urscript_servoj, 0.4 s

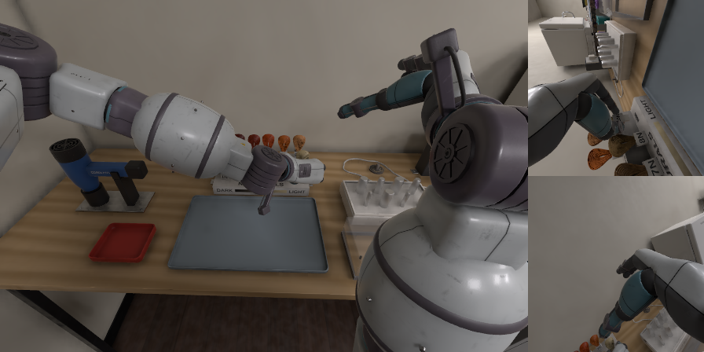R joints 62 -12 -17 139 -7 -89 60, 673 25 401, 62 68 -39, 79 -52 33, 119, tips 21 -14 152, 30 130 154, 6 130 155. L joints -47 131 54 119 4 -45 36, 799 171 92, 77 35 -54, -42 91 -1, 8, tips 22 -37 153, 24 -76 155, 9 -56 78. Torso joints 398. Camera 227 36 539, 70 32 -63, 42 -91 0
servoj([1.0778, -0.2090, -0.2910, 2.4207, -0.1238, -1.5499, 1.0429]) # right
rq_move(0) # right
set_thumb([0.021, -0.014, 0.152]) # right
set_index([0.030, 0.130, 0.154]) # right
set_middle([0.006, 0.130, 0.155]) # right
servoj([-0.8184, 2.2845, 0.9394, 2.0695, 0.0718, -0.7893, 0.6210]) # left
rq_move(237) # left
set_thumb([0.022, -0.037, 0.153]) # left
set_index([0.024, -0.076, 0.155]) # left
set_middle([0.009, -0.056, 0.078]) # left
set_torso([0.398])

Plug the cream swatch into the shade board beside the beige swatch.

servoj([1.0770, -0.2088, -0.2909, 2.4209, -0.1233, -1.5489, 1.0431]) # right
servoj([-0.8370, 2.2855, 0.9411, 2.0520, 0.0497, -0.7800, 0.6290]) # left
rq_move(255) # left
set_thumb([0.025, -0.042, 0.152]) # left
set_index([0.024, -0.073, 0.154]) # left
set_middle([0.009, -0.056, 0.079]) # left
